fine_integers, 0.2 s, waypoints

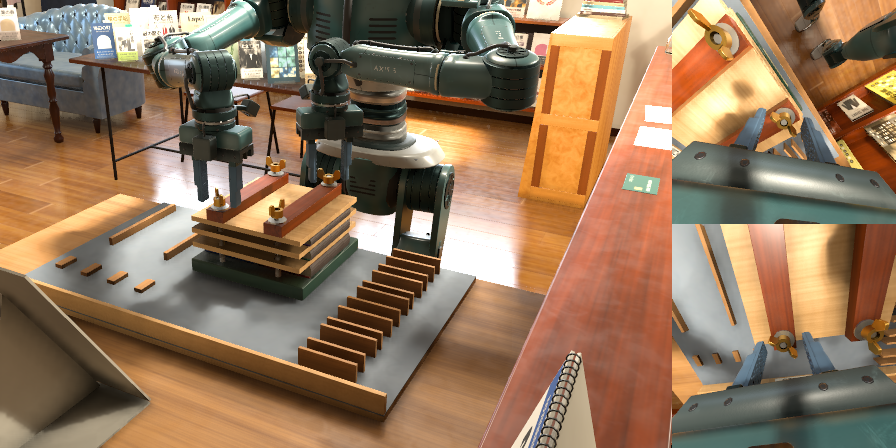R 529 -51 163, 0 0 -100, -8 100 0, 50. L 347 60 163, 0 0 -100, -67 74 -1, 50. Base. Camera 1404 589 603, -82 -40 -42, -44 90 2
52939,-5109,16266,1333,-31363,34,5044,34651,6021,16302,-11320,29267,-68,4987,0,0,0

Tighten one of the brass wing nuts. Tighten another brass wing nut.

52926,-5105,16251,9370,-29974,36,5044,34743,5990,16244,-18395,25415,-49,4987,-1,6,0
